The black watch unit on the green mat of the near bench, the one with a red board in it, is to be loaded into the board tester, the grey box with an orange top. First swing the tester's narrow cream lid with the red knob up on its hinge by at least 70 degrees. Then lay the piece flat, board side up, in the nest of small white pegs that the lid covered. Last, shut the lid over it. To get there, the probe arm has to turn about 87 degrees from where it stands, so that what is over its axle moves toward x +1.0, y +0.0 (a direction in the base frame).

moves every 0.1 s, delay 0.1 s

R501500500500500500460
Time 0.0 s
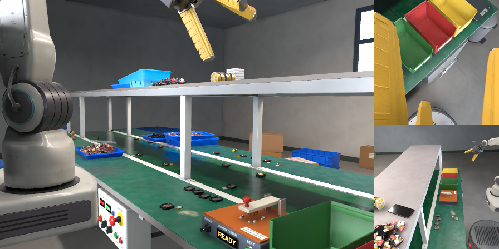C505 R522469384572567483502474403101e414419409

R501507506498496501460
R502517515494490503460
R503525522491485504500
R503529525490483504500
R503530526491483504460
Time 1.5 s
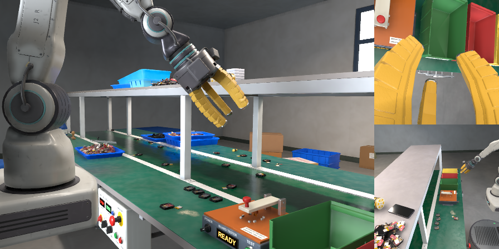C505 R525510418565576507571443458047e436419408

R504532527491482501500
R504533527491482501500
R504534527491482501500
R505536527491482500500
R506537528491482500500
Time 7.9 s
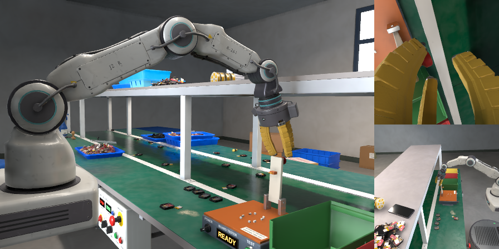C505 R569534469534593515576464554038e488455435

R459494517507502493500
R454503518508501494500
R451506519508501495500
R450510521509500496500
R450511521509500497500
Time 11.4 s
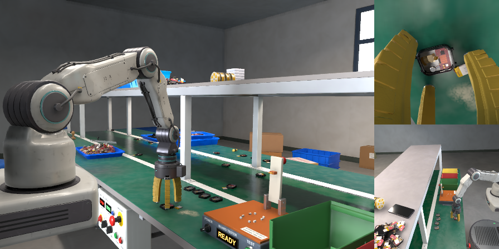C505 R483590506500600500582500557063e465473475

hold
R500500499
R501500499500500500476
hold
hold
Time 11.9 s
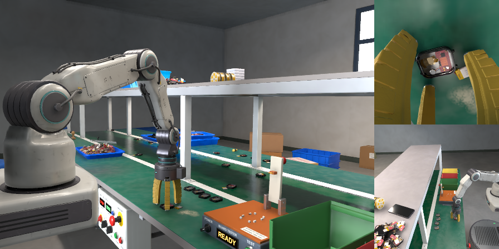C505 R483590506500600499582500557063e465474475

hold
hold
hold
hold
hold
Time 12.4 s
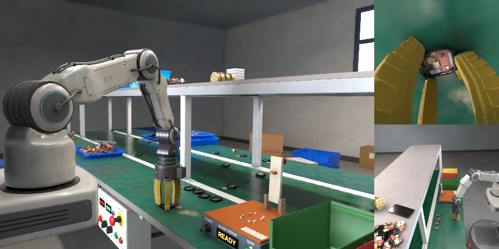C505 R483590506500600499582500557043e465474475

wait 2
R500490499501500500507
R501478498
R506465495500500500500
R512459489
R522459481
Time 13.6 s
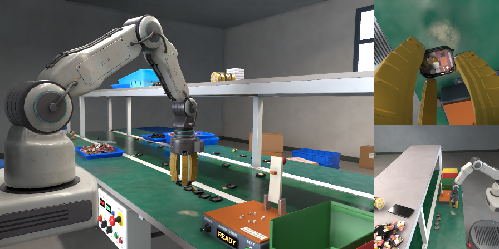C505 R502564489500600500583500555043e472454455

R542491463500501500500
R542494462
R543497462500501500500
R543500462
R542503463
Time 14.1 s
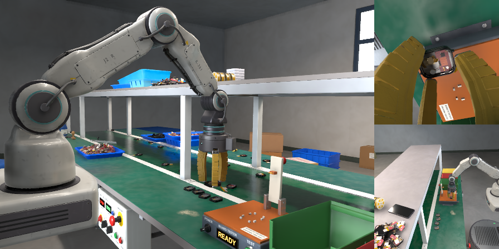C505 R525560469500600500584500554043e484455442

R541507463
R538512467500499500500
R532517471
R521520481
R512519490
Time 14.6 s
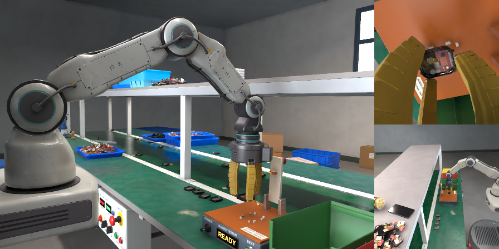C505 R544567451499600500584501554043e496467433

R504511497
hold
R499499500500499499500
R500500500
R500500500500500500500
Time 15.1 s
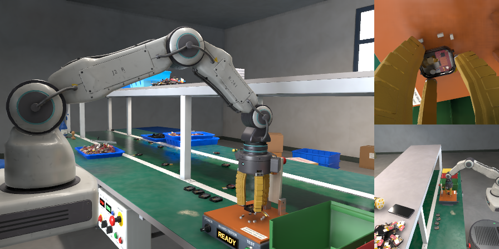C505 R546571450500600500584500555043e497469432

hold
R499501500
R499506500
R499511499
R499511499
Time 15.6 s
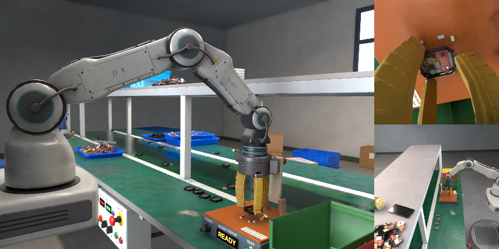C505 R546573450500600500584500555043e497470433

R500508500
R500506500
R500505500
R500503499
R500502500
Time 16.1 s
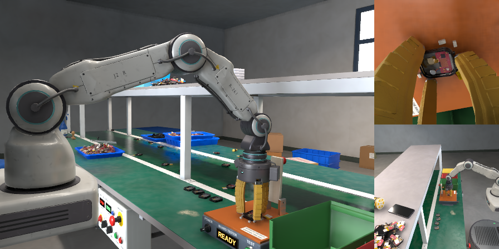C505 R546576450500600500584500555043e498472433

R500502500500500500506
hold
hold
hold
hold
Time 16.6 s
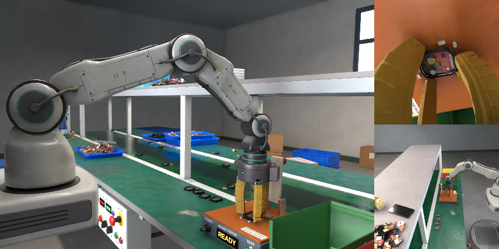C505 R546576450500600500584500555043e498473433

hold
hold
R500500500
hold
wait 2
R500500500500500500511
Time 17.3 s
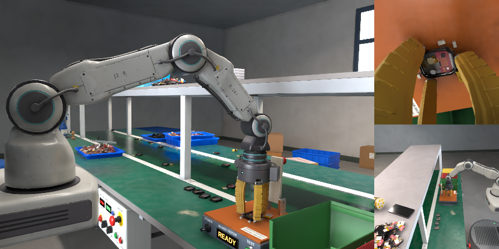C505 R546576450500600500584500555043e498472433

hold
hold
hold
hold
hold
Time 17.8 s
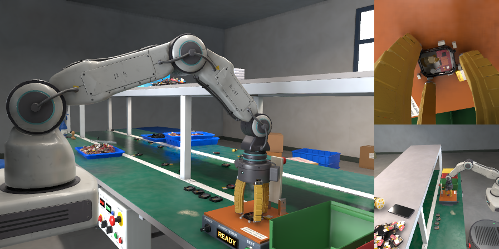C505 R546577450500600500584500555054e498473433

R500496499
R500487499
R499477499500500500492
R499469499
R500461500501500498500
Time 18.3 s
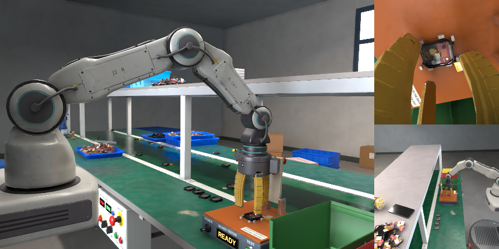C505 R546568450500600500584500555053e496467432

R502453501503500492500
R505448503505500487500
R509446506506500485500
R516448511506500484500
R525453517506499485500
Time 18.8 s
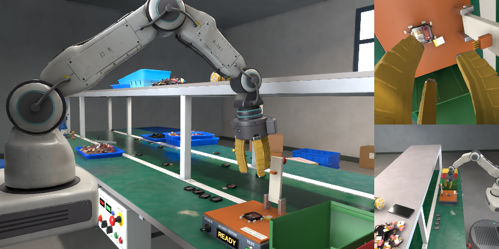C505 R550541453522597508581477554047e483447428

R533462522505499489500
R539475526503499494500
R540490528501498498500
R536507525500498500500
R526520518499499501500
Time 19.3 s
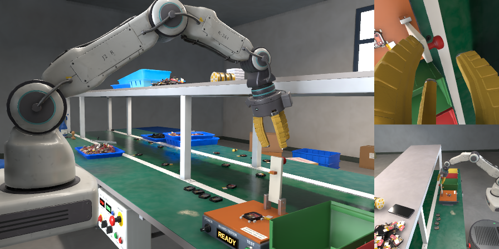C505 R569531466532594513577467555047e490457433

R513526508500500501500
R504525502500500500500
R500519499
R499512499
R499505499
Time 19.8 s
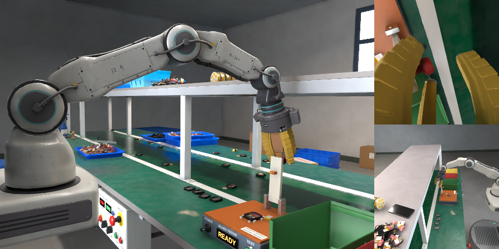C505 R572542468530594512577468555047e494466436

hold
hold
R500499500500500500468
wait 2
R500500499
hold
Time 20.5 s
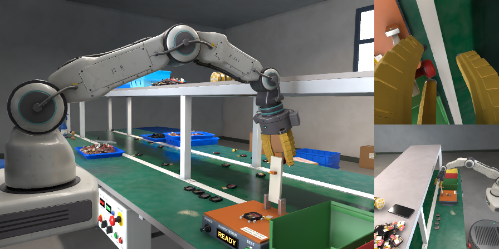C505 R572542468531594513577468555043e494466436

hold
hold
hold
hold
hold
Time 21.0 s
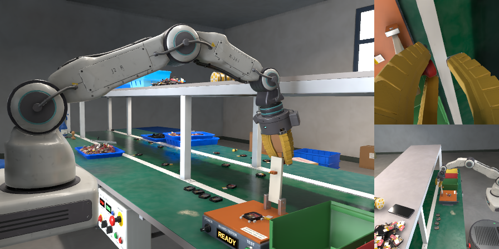C505 R572542468531594513577468555024e494466436

hold
hold
hold
hold
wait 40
R494499495501500499500
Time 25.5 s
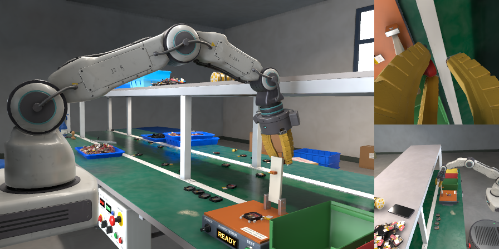C505 R572542468531594513577468555024e494466436

R488499490501501498500
R481499486502502497500
R477501483502502496500
R473506480502502495500
R470510478503503495500
